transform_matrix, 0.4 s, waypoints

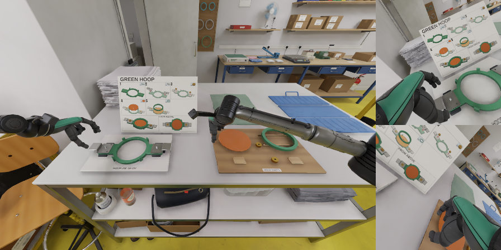R 520 -109 97, -1 -3 -100, 100 0 -1, 28, tips 15 16 124, 15 74 125, 6 43 74, -10 40 66, -21 40 59. L 487 399 115, 12 -28 -95, -99 3 -13, 66, tips 15 -6 124, 24 -87 125, 6 -87 126, -10 -41 66, -21 -39 60. Base. Head 0 38. Camera 89 0 496, 78 0 -62, 0 -100 0
right matrix: 0.004 1.000 -0.011 0.520 1.000 -0.004 -0.030 -0.109 -0.030 -0.011 -0.999 0.097; gripper: 0.028; thumb: 0.015 0.016 0.124; index: 0.015 0.074 0.125; middle: 0.006 0.043 0.074; ring: -0.010 0.040 0.066; little: -0.021 0.040 0.059
left matrix: -0.069 -0.991 0.116 0.487 -0.959 0.035 -0.280 0.399 0.274 -0.130 -0.953 0.115; gripper: 0.066; thumb: 0.015 -0.006 0.124; index: 0.024 -0.087 0.125; middle: 0.006 -0.087 0.126; ring: -0.010 -0.041 0.066; little: -0.021 -0.039 0.060
base: 0.000 0.000 0.000
head: -0.001 0.664

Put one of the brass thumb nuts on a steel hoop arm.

right matrix: 0.011 1.000 -0.008 0.531 1.000 -0.011 -0.013 -0.274 -0.013 -0.008 -1.000 0.091; gripper: 0.027; thumb: 0.015 0.017 0.124; index: 0.015 0.076 0.125; middle: 0.006 0.043 0.075; little: -0.022 0.040 0.059
left matrix: -0.126 -0.974 0.190 0.450 -0.861 0.012 -0.509 0.408 0.493 -0.228 -0.840 0.122; gripper: 0.067; index: 0.024 -0.088 0.125; ring: -0.010 -0.041 0.065
